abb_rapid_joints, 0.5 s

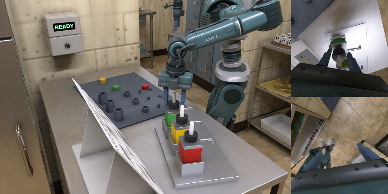R joints -4 102 5 124 100 -84 34, 332 -380 1088, 0 0 -100, 0 -100 0, 110. L joints 66 121 -85 106 98 -71 -110, 194 604 1022, 1 1 -100, -100 7 -1, 48. Torso joints 488. Base. Camera 74 1440 1475, 24 -86 -45, -97 -25 -2
T_ROB_R: MoveAbsJ [-4.3,101.6,4.5,124.1,99.7,-83.7,34.4], vmax, fine, tool0;
T_ROB_R: g_MoveTo 110.0;
T_ROB_L: MoveAbsJ [65.9,120.6,-85.0,105.6,97.5,-70.7,-109.7], vmax, fine, tool0;
T_ROB_L: g_MoveTo 48.2;
Set_torso [488.1];
Set_base [0.0,0.0,0.0];

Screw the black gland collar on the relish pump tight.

T_ROB_R: MoveAbsJ [-4.3,101.7,4.6,124.1,99.8,-83.7,34.4], vmax, fine, tool0;
T_ROB_L: MoveAbsJ [62.7,120.7,-83.5,105.5,98.9,-69.3,-48.1], vmax, fine, tool0;
Set_base [0.1,-0.1,0.0];
